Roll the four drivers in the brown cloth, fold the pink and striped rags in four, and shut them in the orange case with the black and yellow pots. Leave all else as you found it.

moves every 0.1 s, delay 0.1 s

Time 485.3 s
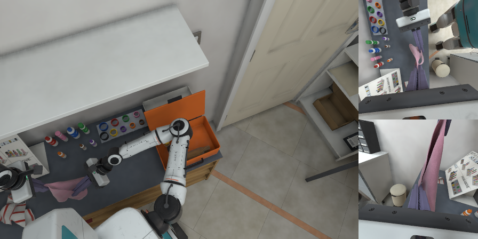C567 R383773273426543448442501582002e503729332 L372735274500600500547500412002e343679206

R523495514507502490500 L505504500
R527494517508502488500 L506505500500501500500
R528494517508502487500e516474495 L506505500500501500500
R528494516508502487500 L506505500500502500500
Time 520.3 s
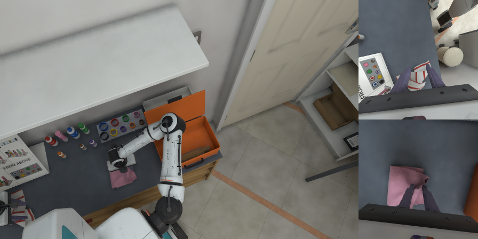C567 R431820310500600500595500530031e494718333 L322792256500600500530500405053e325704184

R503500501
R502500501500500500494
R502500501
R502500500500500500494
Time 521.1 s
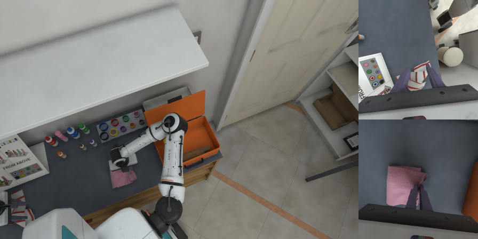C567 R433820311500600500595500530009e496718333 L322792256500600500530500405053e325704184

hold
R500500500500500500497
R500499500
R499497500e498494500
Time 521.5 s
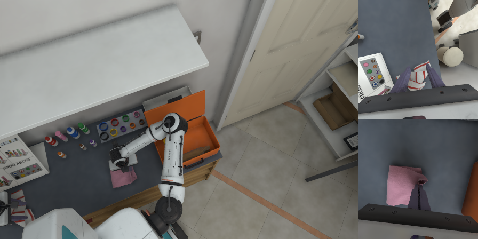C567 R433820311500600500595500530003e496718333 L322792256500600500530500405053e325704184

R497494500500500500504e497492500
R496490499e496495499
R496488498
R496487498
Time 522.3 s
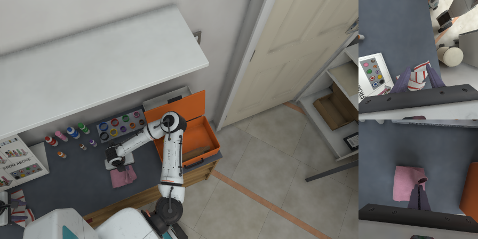C567 R430812310500600500595500530003e495713333 L322792256500600500530500405053e325704184

hold
hold
hold
hold
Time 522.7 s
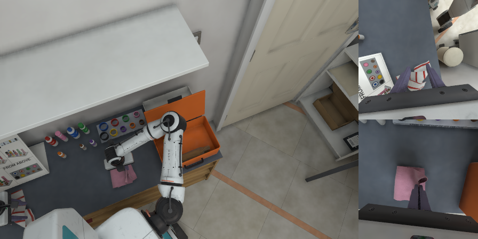C567 R430811310500600500595500530003e495713333 L322792256500600500530500405053e325704184

R498495499
R496488499
R494480498
R493476497
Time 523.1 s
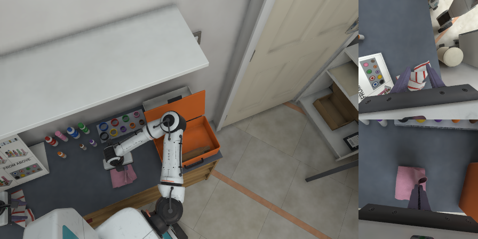C567 R429809310500600500595500530003e495712333 L322792256500600500530500405053e325704184

R494475498
R496475499
R498474499e503487498
R500474499e506486498
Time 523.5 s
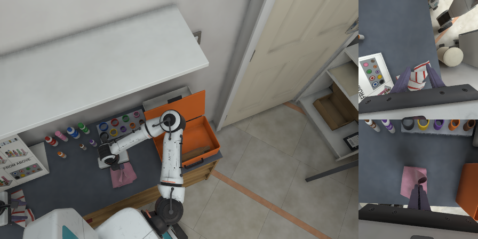C567 R427798309500600500595501530003e495708332 L322792256500600500530500405053e325704184

R501475500500499501500e509488497
R503475500499499502500e513491496
R505474499499499502500
R506474499499498502500
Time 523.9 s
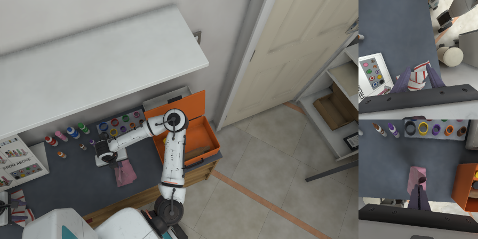C567 R427787309498600499595502531003e499702331 L322792256500600500530500405053e325704184

R506475499499498502500
R506475500499499502500
R507476500499498503500
R507476500498498504500
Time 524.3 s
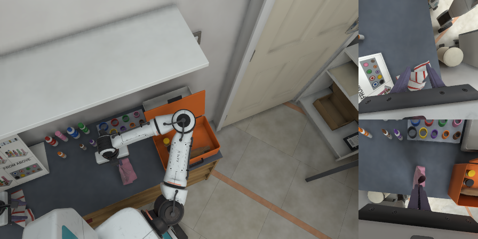C567 R430776308494600498594506533003e506700329 L322792256500600500530500405053e325704184

R508475500498498504500
R508476500499499503500
R506481500499499502500e513496495
R504488500499499502500
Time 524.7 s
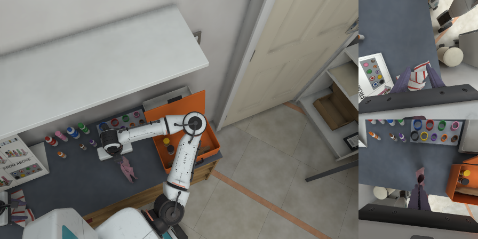C567 R433765309489599496593512535003e515700327 L323792256500600500530500405053e325704184

R502494501
hold
hold
R500500500
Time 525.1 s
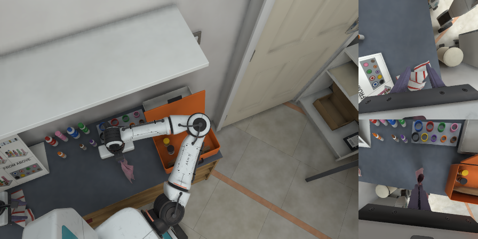C567 R434762309487599495592514536003e517699326 L322792256500600500530500405053e325704184

hold
hold
hold
hold
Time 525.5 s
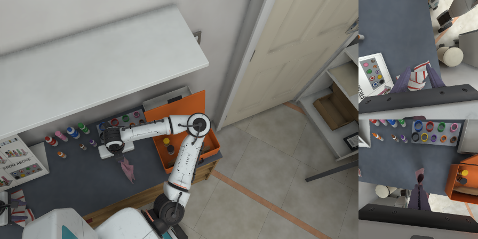C567 R435762309487599495592514536003e517699326 L323792256500600500530500405053e325704184

hold
hold
hold
hold
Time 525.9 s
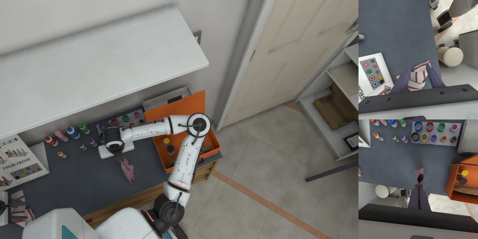C567 R435762309487599495592514536003e517699326 L323792256500600500530500405053e325704184

hold
hold
hold
hold
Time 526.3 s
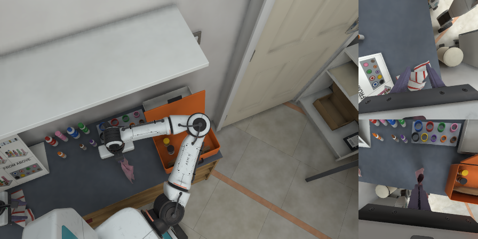C567 R434762309487599495592514536003e517699326 L322792256500600500530500405053e325704184

hold
hold
hold
R502493499500500502500
R504484497500499504500
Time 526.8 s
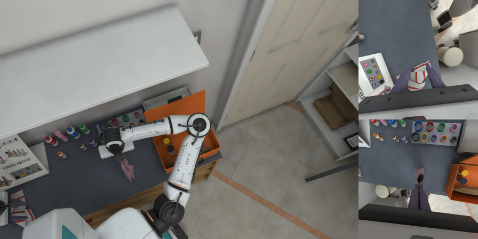C567 R434762309487599495592514536003e517699326 L322792256500600500530500405053e325704184

R507477496499499506500
R509474497499499507500
R511474498499499508500
R512475499499499508500
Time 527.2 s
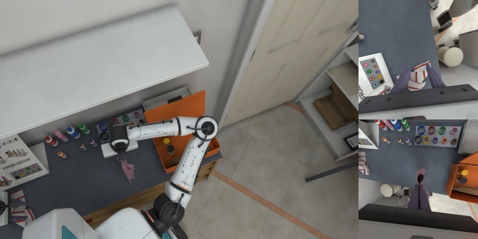C567 R437753308479598494590522537003e525701323 L322792256500600500530500405053e325704184

R514478501500499507500
R515480503500499507500
R515483504498499508500
R517484506497499508500
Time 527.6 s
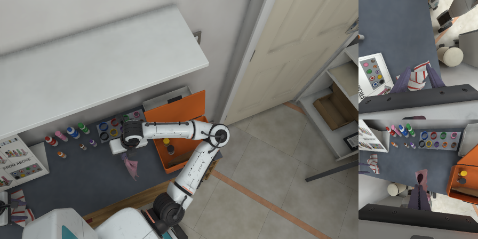C567 R443743308467594493587533538003e535706318 L322792256500600500530500405053e325704184

R520486508498499508500
R522487509498499507500
R523488510497499507500
R524490511497499508500
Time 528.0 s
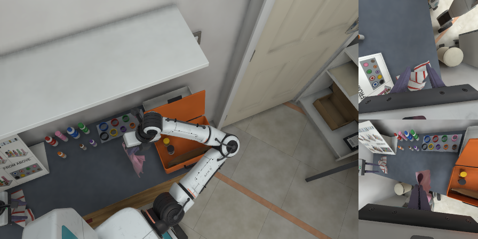C567 R452736311456589489581544538003e545715312 L323792256500600500530500405053e325704184

R524494510498499507500
R524496510499499506500
R525498511499499504500
R525500511500500503500e505516490
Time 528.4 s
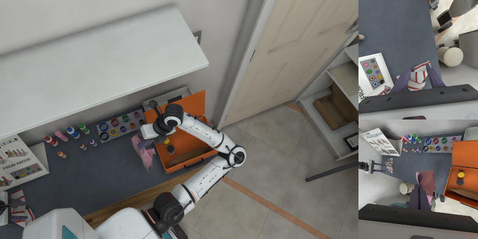C567 R462733316447583485575554537003e552724304 L323792256500600500530500405053e325704184

R526501511501500502500
R526501511501500502500
R526501511500500502500
R526501512500500502500
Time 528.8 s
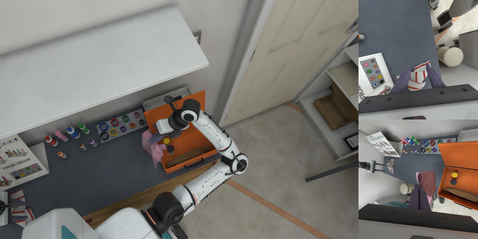C567 R473733321443581486572558538003e555731300 L322792256500600500530500405053e325704184

R525501512500499502500
R524501512500499502500
R523502512501500502500
R522503513501500503500e506501490
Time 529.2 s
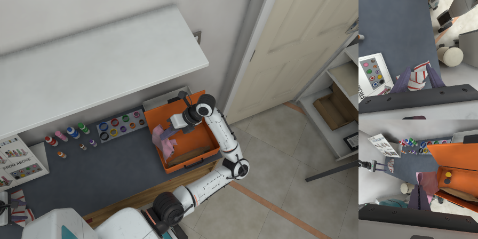C567 R484733327440579485570560538003e557735296 L323792256500600500530500405053e325704184

R522506516e507497489
R522509519501500502500e507494489
R520512521501500502500e507491489
R517515520500500502500e506490491
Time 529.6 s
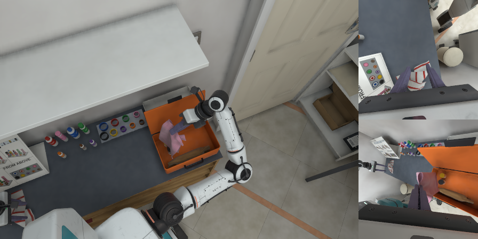C567 R494736334437576485567563539003e559734292 L322792256500600500530500405053e325704184

R512516518501500502500e504492494
R507518515501500501500
R504521511499501497500
R502524508498501494500
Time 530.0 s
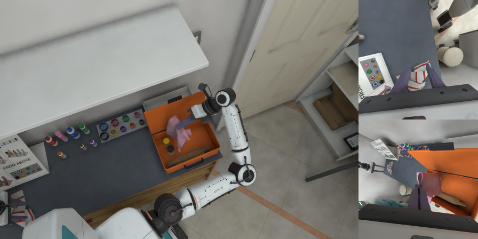C567 R499743341435575485565564540003e561731289 L323792256500600500530500405053e325704184

R500527506497501493500
R500529505497501493500
R501524504498500495500
R501517503499500496500
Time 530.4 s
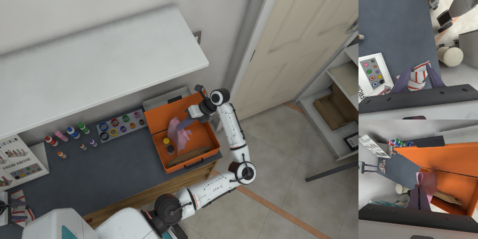C567 R500755344442580483572560536003e561729290 L322792256500600500530500405053e325704184

R500509501
hold
hold
hold
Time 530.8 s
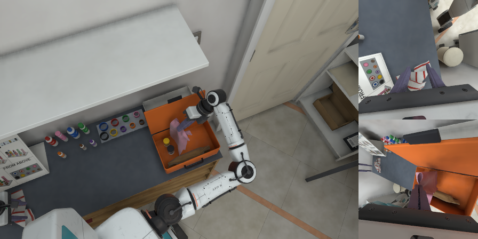C567 R500759345445582482574557536003e561728290 L322792256500600500530500405053e325704184

hold
hold
hold
hold
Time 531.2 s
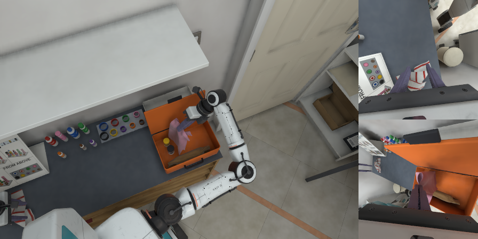C567 R500759345445582482574557536003e561728290 L322792256500600500530500405053e325704184

hold
hold
hold
hold
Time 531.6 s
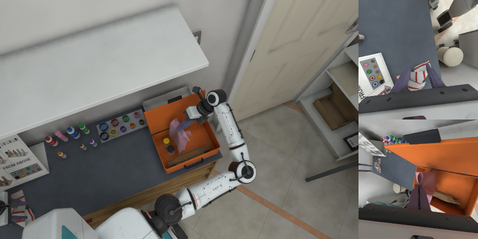C567 R500759345445582482574557536003e561728290 L322792256500600500530500405053e325704184

hold
hold
hold
hold
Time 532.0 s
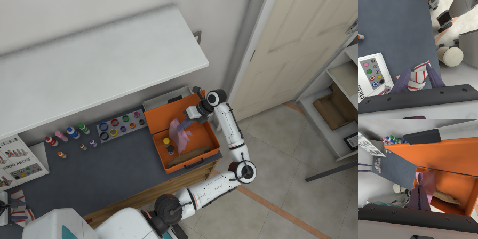C567 R500759345445582482574557536003e561728290 L322792256500600500530500405053e325704184

hold
hold
hold
hold
R502505501
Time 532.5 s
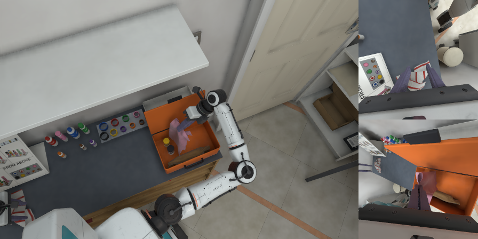C567 R500759345445582482574557536003e561728290 L322792256500600500530500405053e325704184

R504510502499500499500
R506513502498501498500
R508515503
R510514504499500498500
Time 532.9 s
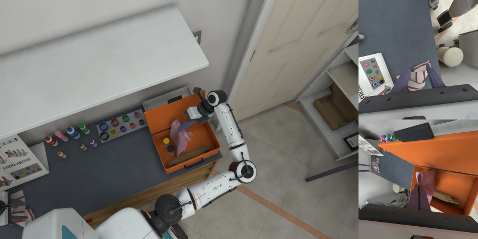C567 R502763346446582481575557535003e561728290 L322792256500600500530500405053e325704184

R512512505499500498500
R514510506499500498500
R515508506499500498500
R516507507499500498500e497502506
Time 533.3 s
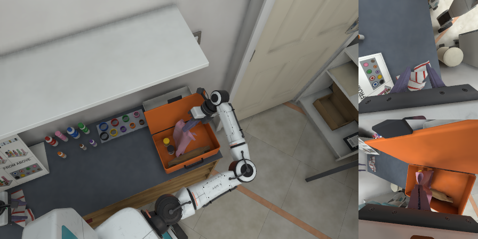C567 R507769348448583480576555534003e561728291 L322792256500600500530500405053e325704184

R517508507499500498500
R516508507
R516509506
R515510506500500498500
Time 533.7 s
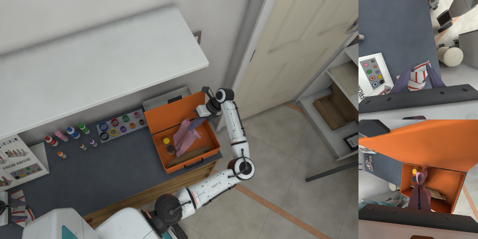C567 R514772351450584479577554533003e560728292 L323792256500600500530500405053e325704184

R515511506
R514511506
R514511506501500499500
R514511506501500498500
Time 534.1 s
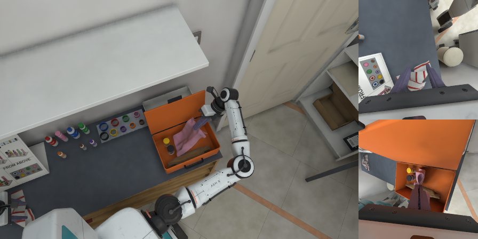C567 R521777354451585479578553533003e559727294 L322792256500600500530500405053e325704184

R515511506501501498500
R515511506501501498500
R515511506501500498500
R514511506
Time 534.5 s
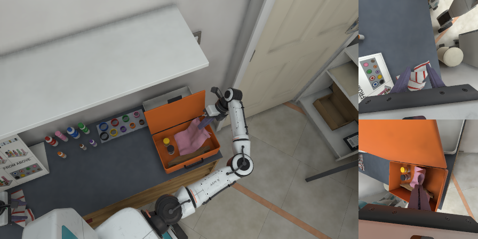C567 R527782357453586480579551534003e559726295 L323792256500600500530500405053e325704184

R514511506501500498500
R515511506
R516510507501500498500
R515510507501500497500
